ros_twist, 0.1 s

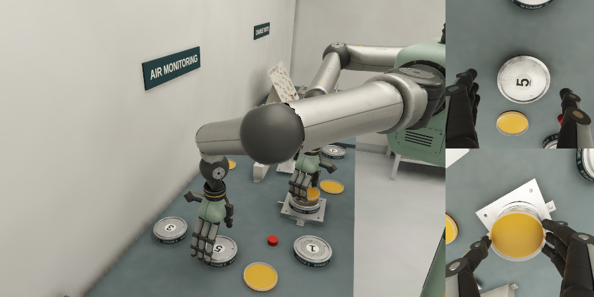R 338 100 85, -1 1 -100, 1 100 1, 85, tips 0 -55 145, 23 42 146, 0 47 147, -23 42 147. L 408 470 67, 0 0 -100, 22 -98 0, 126, tips 0 76 145, 23 -74 147, 0 -74 147, -23 -74 147. Base. Camera -90 949 681, 63 -65 -43, -72 -70 -1

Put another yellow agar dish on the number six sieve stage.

right_twist: {linear: {x: 0.009, y: -0.001, z: -0.033}, angular: {x: 0.00, y: 0.00, z: 0.00}}
right_gripper: {position: 0.070}
right_thumb: {thumb_x: 0.000, thumb_y: 0.000, thumb_z: 0.000}
right_index: {index_x: 0.000, index_y: 0.000, index_z: 0.000}
right_middle: {middle_x: 0.000, middle_y: 0.000, middle_z: 0.000}
right_ring: {ring_x: 0.000, ring_y: 0.000, ring_z: 0.000}
left_twist: {linear: {x: 0.000, y: 0.000, z: 0.000}, angular: {x: 0.00, y: 0.00, z: 0.00}}
left_gripper: {position: 0.126}
left_thumb: {thumb_x: 0.000, thumb_y: 0.000, thumb_z: 0.000}
left_index: {index_x: 0.000, index_y: 0.000, index_z: 0.000}
left_middle: {middle_x: 0.000, middle_y: 0.000, middle_z: 0.000}
left_ring: {ring_x: 0.000, ring_y: 0.000, ring_z: 0.000}
cmd_vel: {linear: {x: 0.000, y: 0.000}, angular: {z: 0.00}}
